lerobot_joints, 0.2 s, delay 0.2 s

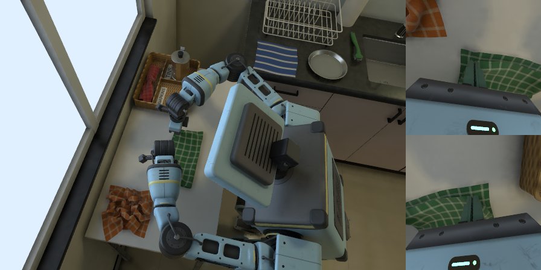R joints 132 46 -96 104 -84 89 -122, 522 -227 48, 0 0 -100, -1 -100 0, 2. L joints 129 7 -92 82 95 -89 74, 521 -27 48, 0 -1 -100, -1 -100 1, 2. Torso joints 311. Base. Camera 368 420 1183, 3 -50 -87, -98 -19 7
{"right_j1.pos": 132.0, "right_j2.pos": 45.7, "right_j3.pos": -96.0, "right_j4.pos": 103.5, "right_j5.pos": -84.2, "right_j6.pos": 89.0, "right_j7.pos": -122.0, "right_grip.pos": 2, "left_j1.pos": 128.7, "left_j2.pos": 7.1, "left_j3.pos": -91.7, "left_j4.pos": 82.2, "left_j5.pos": 95.5, "left_j6.pos": -89.4, "left_j7.pos": 74.3, "left_grip.pos": 2, "t1.pos": 310.8, "forward.pos": 0.0, "left.pos": 0.0, "turn_left.pos": 0.0}

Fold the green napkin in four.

{"right_j1.pos": 131.7, "right_j2.pos": 45.7, "right_j3.pos": -96.0, "right_j4.pos": 103.4, "right_j5.pos": -84.6, "right_j6.pos": 88.7, "right_j7.pos": -122.1, "right_grip.pos": 3, "left_j1.pos": 128.5, "left_j2.pos": 7.0, "left_j3.pos": -91.8, "left_j4.pos": 82.0, "left_j5.pos": 95.3, "left_j6.pos": -89.2, "left_j7.pos": 74.2, "left_grip.pos": 1, "t1.pos": 310.9, "forward.pos": 0.0, "left.pos": -0.2, "turn_left.pos": 0.0}
